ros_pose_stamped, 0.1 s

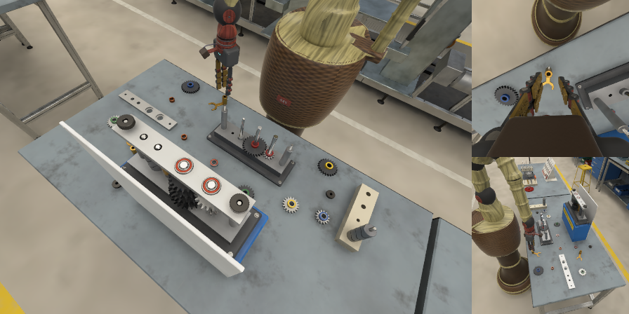R 293 -224 96, 0 1 -100, 38 92 1, 38. Base. Camera 839 163 675, -46 -24 -86, -58 81 8
pose: {position: {x: 0.2926, y: -0.2240, z: 0.0957}, orientation: {x: 0.196, y: 0.981, z: 0.007, w: 0.001}}
gripper: {position: 0.0375}
base: {forward: 0.0000, left: 0.0000, turn_left: 0.000}

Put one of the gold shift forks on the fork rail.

pose: {position: {x: 0.2890, y: -0.2282, z: 0.0840}, orientation: {x: 0.243, y: 0.970, z: -0.002, w: 0.000}}
base: {forward: 0.0002, left: 0.0001, turn_left: 0.000}
